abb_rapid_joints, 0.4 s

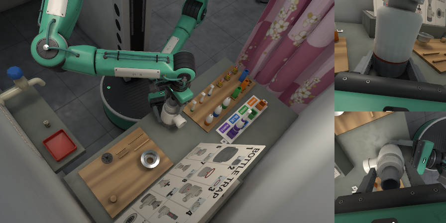R joints 52 38 -70 102 60 -92 146, 542 -175 939, 0 -1 -100, -100 -5 0, 64. L joints 12 -8 -63 61 -91 -48 108, 537 -175 820, 97 -23 -9, -23 -97 0, 71. Torso joints 787. Base. Camera 887 -514 1696, -37 34 -86, 52 85 11
T_ROB_R: MoveAbsJ [52.1,37.6,-70.0,102.3,59.9,-92.0,146.1], vmax, fine, tool0;
T_ROB_R: g_MoveTo 64.4;
T_ROB_L: MoveAbsJ [11.9,-7.9,-62.8,60.9,-91.2,-47.8,108.1], vmax, fine, tool0;
T_ROB_L: g_MoveTo 70.8;
Set_torso [787.3];
Set_base [0.0,0.0,0.0];

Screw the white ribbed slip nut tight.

T_ROB_R: MoveAbsJ [57.4,38.6,-77.1,102.3,63.0,-88.1,98.4], vmax, fine, tool0;
T_ROB_L: MoveAbsJ [11.9,-7.9,-62.8,60.9,-91.2,-47.8,108.3], vmax, fine, tool0;
T_ROB_L: g_MoveTo 64.8;
Set_base [0.1,0.0,0.0];
